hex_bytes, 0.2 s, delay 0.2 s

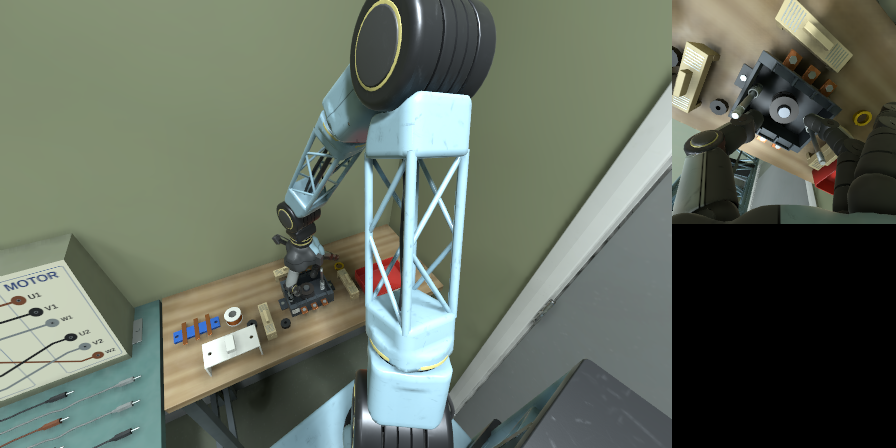R -93 723 553, -1 100 0, 54 0 84, 56, tips 0 -41 176, 30 124 158, 0 38 178, -30 125 157. Camera 1647, 0 66 75, 100 0 0

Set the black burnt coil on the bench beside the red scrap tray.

80F8048AB800800800A1D800800800800800800800800800800800800
